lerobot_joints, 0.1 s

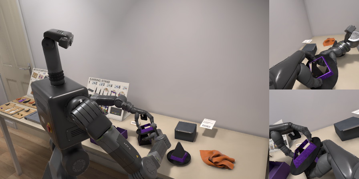R joints 24 30 -44 81 99 -32 2, 467 -33 62, -19 86 -48, 98 22 0, 49, tips 15 3 124, 15 90 126, 6 44 75, -10 40 66, -22 39 60. L joints 45 34 -65 98 53 -37 32, 471 -1 119, -6 -46 -88, -85 49 -20, 66, tips 16 -6 125, 24 -87 126, 7 -88 125, -10 -43 56, -22 -42 51. Torso joints 383. Base. Camera -288 -956 867, 55 75 -38, 79 -61 -7
{"right_j1.pos": 24.3, "right_j2.pos": 29.6, "right_j3.pos": -44.1, "right_j4.pos": 80.6, "right_j5.pos": 98.9, "right_j6.pos": -32.3, "right_j7.pos": 2.5, "right_grip.pos": 51, "right_thumb_x.pos": 15.2, "right_thumb_y.pos": 3.0, "right_thumb_z.pos": 124.5, "right_index_x.pos": 15.1, "right_index_y.pos": 89.9, "right_index_z.pos": 125.6, "right_middle_x.pos": 6.0, "right_middle_y.pos": 43.6, "right_middle_z.pos": 74.7, "right_ring_x.pos": -9.9, "right_ring_y.pos": 40.4, "right_ring_z.pos": 65.7, "right_little_x.pos": -21.6, "right_little_y.pos": 39.1, "right_little_z.pos": 59.6, "left_j1.pos": 45.0, "left_j2.pos": 34.0, "left_j3.pos": -65.2, "left_j4.pos": 98.0, "left_j5.pos": 53.4, "left_j6.pos": -36.7, "left_j7.pos": 31.7, "left_grip.pos": 69, "left_thumb_x.pos": 15.6, "left_thumb_y.pos": -6.3, "left_thumb_z.pos": 124.6, "left_index_x.pos": 23.9, "left_index_y.pos": -86.6, "left_index_z.pos": 125.7, "left_middle_x.pos": 6.6, "left_middle_y.pos": -88.0, "left_middle_z.pos": 125.4, "left_ring_x.pos": -9.8, "left_ring_y.pos": -43.0, "left_ring_z.pos": 55.8, "left_little_x.pos": -22.2, "left_little_y.pos": -42.2, "left_little_z.pos": 50.8, "t1.pos": 383.1, "forward.pos": 0.0, "left.pos": 0.0, "turn_left.pos": 0.0}

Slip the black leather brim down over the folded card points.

{"right_j1.pos": 24.3, "right_j2.pos": 29.6, "right_j3.pos": -44.1, "right_j4.pos": 80.5, "right_j5.pos": 99.0, "right_j6.pos": -32.3, "right_j7.pos": 2.4, "right_grip.pos": 51, "right_thumb_x.pos": 15.2, "right_thumb_y.pos": 3.6, "right_thumb_z.pos": 124.5, "right_index_x.pos": 15.0, "right_index_y.pos": 90.0, "right_index_z.pos": 125.6, "right_middle_x.pos": 6.0, "right_middle_y.pos": 44.3, "right_middle_z.pos": 74.2, "right_ring_x.pos": -9.9, "right_ring_y.pos": 40.5, "right_ring_z.pos": 65.7, "right_little_x.pos": -21.4, "right_little_y.pos": 39.1, "right_little_z.pos": 59.3, "left_j1.pos": 45.1, "left_j2.pos": 34.9, "left_j3.pos": -65.4, "left_j4.pos": 98.5, "left_j5.pos": 53.8, "left_j6.pos": -37.7, "left_j7.pos": 31.5, "left_grip.pos": 54, "left_thumb_x.pos": 16.4, "left_thumb_y.pos": -17.3, "left_thumb_z.pos": 124.5, "left_index_x.pos": 23.0, "left_index_y.pos": -81.7, "left_index_z.pos": 125.7, "left_middle_x.pos": 6.7, "left_middle_y.pos": -82.9, "left_middle_z.pos": 124.8, "left_ring_x.pos": -9.9, "left_ring_y.pos": -43.1, "left_ring_z.pos": 55.7, "left_little_x.pos": -21.7, "left_little_y.pos": -41.8, "left_little_z.pos": 50.8, "t1.pos": 383.1, "forward.pos": 0.0, "left.pos": 0.0, "turn_left.pos": 0.0}
